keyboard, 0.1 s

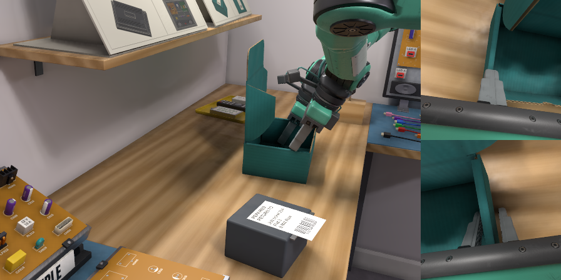R 230 444 1198, -40 91 12, 29 0 96, 25. L 215 372 965, -39 90 18, 30 -5 95, 0. Base. Camera 468, 2 36 93, 100 -5 0

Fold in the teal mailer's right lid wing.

R> d1 r16 w1
